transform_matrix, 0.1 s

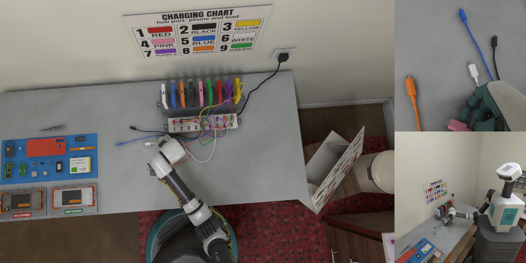R 461 -266 824, -32 -5 -95, 93 19 -32, 8, tips 18 31 106, 18 64 108, 6 43 74, -10 40 66, -22 39 60. Base. Camera 283 -297 2091, 14 -10 -99, -63 -78 -1
matrix: -0.195 0.928 -0.317 0.461 0.981 0.191 -0.045 -0.266 0.018 -0.319 -0.947 0.824; gripper: 0.008; thumb: 0.018 0.031 0.106; index: 0.018 0.064 0.108; middle: 0.006 0.043 0.074; ring: -0.010 0.040 0.066; little: -0.022 0.039 0.060
base: 0.000 0.000 0.000

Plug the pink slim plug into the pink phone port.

matrix: -0.231 0.937 -0.263 0.460 0.973 0.227 -0.043 -0.266 0.020 -0.266 -0.964 0.821; gripper: 0.003; thumb: 0.018 0.036 0.106; index: 0.018 0.059 0.108; little: -0.021 0.039 0.060
